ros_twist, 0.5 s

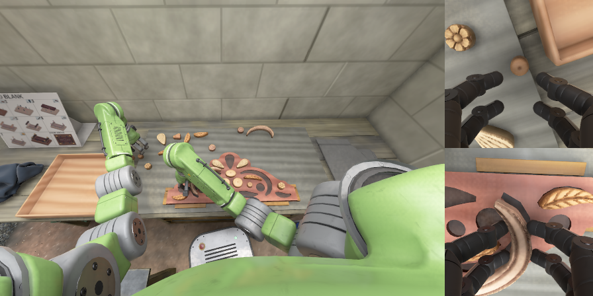R 366 66 80, 0 0 -100, 12 99 0, 17, tips 18 -17 146, 18 16 145, -18 19 146, -18 -18 146. L 625 325 72, 0 1 -100, 55 83 1, 34, tips 19 25 146, 18 -25 147, -18 -25 147, -18 25 147. Base. Camera 103 -14 727, 55 -12 -83, -21 -98 0

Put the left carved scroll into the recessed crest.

right_twist: {linear: {x: -0.003, y: 0.003, z: -0.033}, angular: {x: -0.02, y: 0.03, z: -0.02}}
right_gripper: {position: 0.003}
right_thumb: {thumb_x: 0.000, thumb_y: 0.000, thumb_z: 0.000}
right_index: {index_x: 0.000, index_y: 0.000, index_z: 0.000}
right_middle: {middle_x: 0.000, middle_y: 0.000, middle_z: 0.000}
right_ring: {ring_x: 0.000, ring_y: 0.000, ring_z: 0.000}
left_twist: {linear: {x: 0.000, y: 0.002, z: -0.043}, angular: {x: 0.00, y: 0.00, z: 0.10}}
left_gripper: {position: 0.034}
left_thumb: {thumb_x: 0.000, thumb_y: 0.000, thumb_z: 0.000}
left_index: {index_x: 0.000, index_y: 0.000, index_z: 0.000}
left_middle: {middle_x: 0.000, middle_y: 0.000, middle_z: 0.000}
left_ring: {ring_x: 0.000, ring_y: 0.000, ring_z: 0.000}
cmd_vel: {linear: {x: 0.000, y: 0.000}, angular: {z: 0.000}}
